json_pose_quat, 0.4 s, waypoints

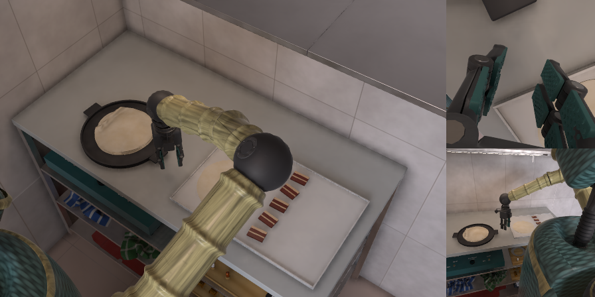R 689 81 80, 0 0 -100, 70 -71 0, 41. Camera -16 -600 1340, 51 35 -78, 55 -83 -1
{"arm": {"position": [0.689, 0.081, 0.080], "rotation": [0.001, -0.925, -0.380, 0.001], "gripper": 0.041}}

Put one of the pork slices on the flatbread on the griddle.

{"arm": {"position": [0.669, -0.064, 0.079], "rotation": [0.002, -0.851, -0.526, 0.001]}}
